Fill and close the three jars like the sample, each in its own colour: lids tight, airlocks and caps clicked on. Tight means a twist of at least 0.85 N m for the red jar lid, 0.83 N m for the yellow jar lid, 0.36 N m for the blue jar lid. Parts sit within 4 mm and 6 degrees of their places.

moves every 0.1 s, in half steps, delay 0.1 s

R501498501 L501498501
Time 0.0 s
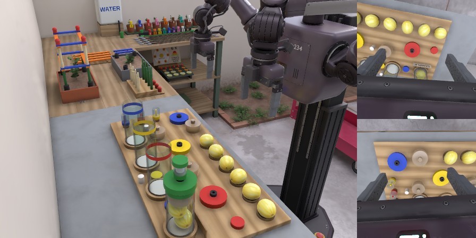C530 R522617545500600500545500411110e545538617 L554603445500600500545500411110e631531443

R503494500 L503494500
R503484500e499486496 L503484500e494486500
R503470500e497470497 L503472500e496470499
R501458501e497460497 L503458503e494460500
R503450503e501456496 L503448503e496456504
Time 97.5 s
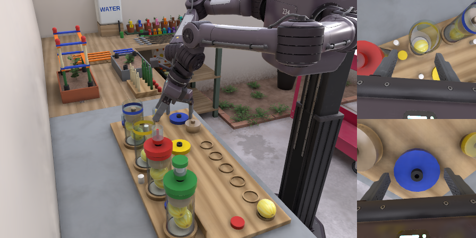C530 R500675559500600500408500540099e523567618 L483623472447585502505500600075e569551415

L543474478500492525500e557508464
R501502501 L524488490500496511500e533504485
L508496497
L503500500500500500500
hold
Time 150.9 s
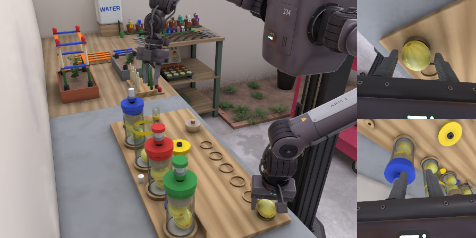C530 R476619523489596475592500460033e518537603 L563673418504597526401500515066e620560397

R587564540496498501500e518534561 Le499506499
R582570537e517538551 L501498501500500500497
R579576540497500500500e518540547
R576578537496500501500e520538543 L500496503499500501497
R575580536496500501500 L500498503
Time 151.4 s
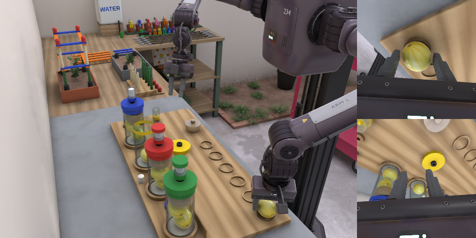C530 R498638533487595471592500460033e524546620 L564674418504597526401500515057e620561397

R571578534496500501500 L501498501500500500497
R563572533
R548554526497500500500 L501498501500500500497
R532536516
R517518509
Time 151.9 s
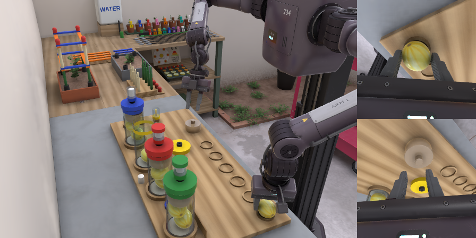C530 R515657541486594468592500460033e530556629 L563674418504597526401500515053e621561397

L501498501500500500497
hold
hold
L494480506
L486462511500498500500
L477458520500494500500
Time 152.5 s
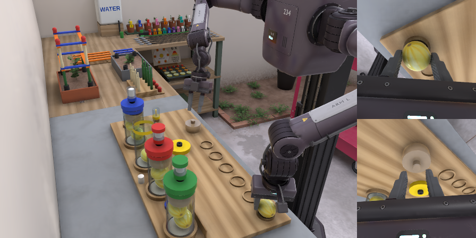C530 R516658541486594468592500460033e530558630 L563672418504597526401500515051e621561397

L470458524500488500500
L456452532500482500500
L443444539500476500500
L432434548500466500500
L423428551500460500500e455478503
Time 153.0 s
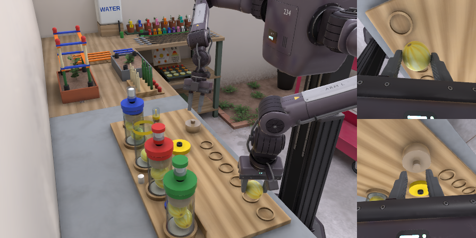C530 R516658541486594468592500460033e530558630 L554661424501597526400500503051e618559397

L419428555500456500500e443480505
L416430555500452500500e441482505
L418434556500450500500e436482510
Re493494496 L415436556500448500500
L413440558500446500500
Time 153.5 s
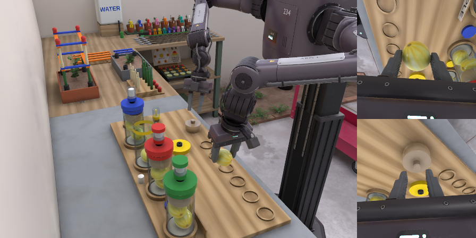C530 R516658541486594468592500460033e530558630 L530641440489597523409500459051e604554398

L411444558501446501500
L409452559501446501500
L408456560500448500500
L406464562500450500500
L406470562501452501500
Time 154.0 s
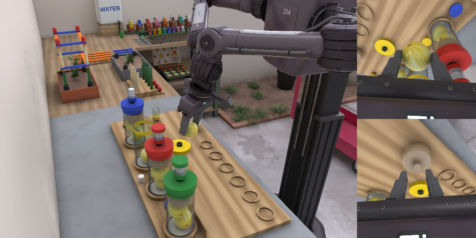C530 R516658541486594468592500460033e530557629 L504626456479597515440500420051e581548407

L406476562501454501500
L406482562500458500500e410480594
L406494559500464500500e419480603
L413506552499470501500e432496601
L442520535499482501500
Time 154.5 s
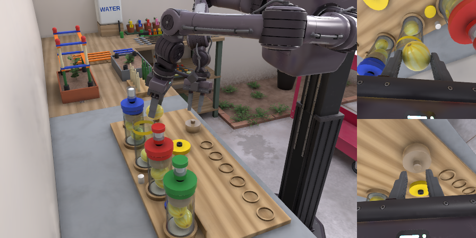C530 R516658541486594468592500460033e530557630 L477621473476597506477500403051e557544430

L469524517500494503500
L490516501
L500504494
hold
hold
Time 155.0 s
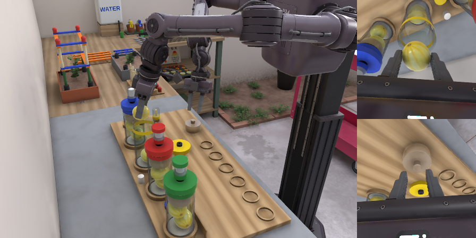C530 R516658541486594468592500460033e530557630 L468626478474597504486500401051e550546440

hold
hold
L506500497
L507500496
hold
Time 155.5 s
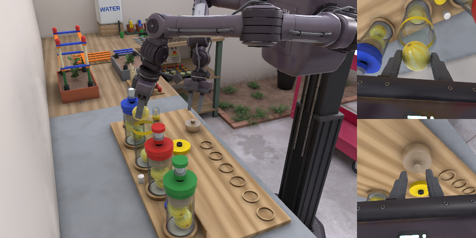C530 R516658542486594468592500460033e530557630 L468626478474597504485500401051e550546440

hold
hold
L503506497
L504514496
L504520496
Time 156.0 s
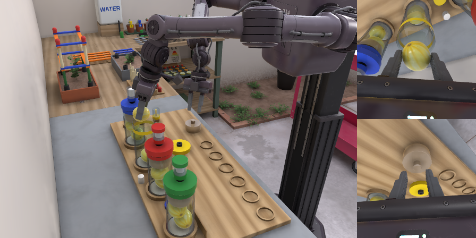C530 R516658542486594468592500460033e530557630 L468627478474597504485500401051e550547440

L504522499
L503518500
L503512500500500500513
L504506499
hold
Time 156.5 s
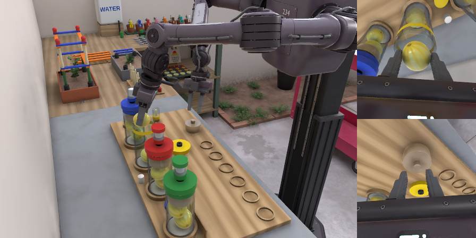C530 R516658542486594468592500460033e530557630 L468633478474597504485500401051e550550440

L503498497
hold
hold
hold
hold
